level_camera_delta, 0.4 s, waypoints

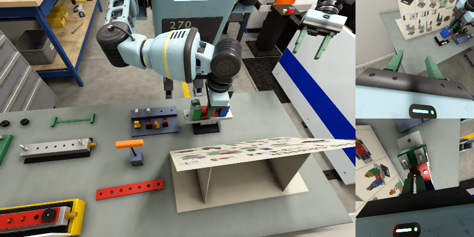R 119 459 348, -1 100 0, -2 0 100, 8. L 443 336 509, -36 64 -68, -89 0 46, 58. Base. Camera 566, 2 82 57, 100 -2 0

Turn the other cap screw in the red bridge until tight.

R501501501501448500515 L500500500 B500500500
